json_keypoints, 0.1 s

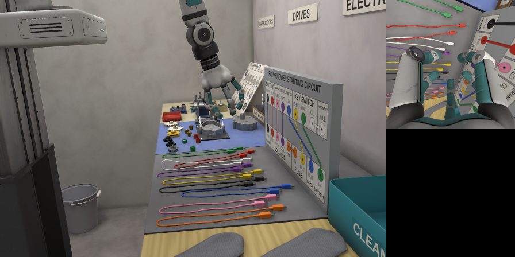R 541 122 196, 32 8 -94, 72 -67 18, 60, tips 0 -43 147, 34 -11 147, 21 29 147, -21 29 147, -34 -11 147. Base. Camera 375 -941 416, 4 97 -25, 100 -6 -6
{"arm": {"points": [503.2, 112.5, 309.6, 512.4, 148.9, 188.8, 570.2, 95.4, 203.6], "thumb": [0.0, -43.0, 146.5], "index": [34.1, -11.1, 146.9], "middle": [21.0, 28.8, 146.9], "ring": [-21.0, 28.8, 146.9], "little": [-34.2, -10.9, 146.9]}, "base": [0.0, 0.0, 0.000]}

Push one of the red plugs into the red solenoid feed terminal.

{"arm": {"points": [501.2, 127.6, 289.4, 528.2, 167.7, 174.7, 566.2, 114.7, 184.1], "thumb": [0.0, -32.0, 146.5], "index": [28.5, -9.4, 146.8], "middle": [17.4, 23.3, 146.9], "ring": [-18.1, 24.4, 146.8], "little": [-27.0, -8.7, 146.8]}}
